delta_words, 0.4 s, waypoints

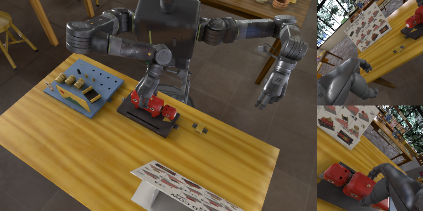R -33 799 546, -4 100 2, -55 -1 -84, 61, tips 15 -4 125, 22 71 126, 6 72 124, -10 43 56, -22 42 51. L 433 743 526, -1 100 0, 46 0 89, 58, tips 15 -10 125, 23 -83 125, 6 -83 125, -10 -41 66, -21 -39 60. Base. Camera 900, 1 83 55, 100 -1 0

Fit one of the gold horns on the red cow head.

R up 29 open 15t500500499i501515500m500515501r500498506l500498505 L right 0 tipaway 0 open 1t500500500i500501500m500501500r500500500l500500500 B500500500
